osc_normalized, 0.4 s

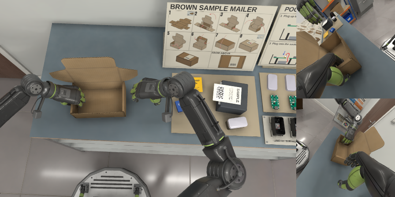R 479 -215 166, 0 -1 -100, 22 97 -1, 58, tips 15 10 124, 21 83 125, 4 84 125, -13 84 121, -27 86 109. L 496 91 30, 0 3 -100, -2 100 3, 5, tips 15 -37 123, 21 -56 125, 4 -56 125, -12 -56 121, -27 -56 109. Base. Camera 214 -229 1014, 31 1 -95, 2 -100 0

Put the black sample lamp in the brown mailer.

[0.000, 0.003, -0.002, 0.000, 0.000, 0.000, -0.20, 0.000, 0.000, 0.000, 0.000, 0.000, 0.000, 0.000, 0.000, 0.000, 0.000, 0.000, 0.000, 0.000, 0.000, 0.000, 0.000, 0.000, 0.000, 0.000, 0.000, 0.000, 0.75, -0.002, 0.124, 0.036, 0.005, -0.074, 0.018, -0.003, -0.071, 0.024, -0.003, -0.043, 0.003, 0.000, -0.032, 0.000, 0.000, 0.000, 0.000]
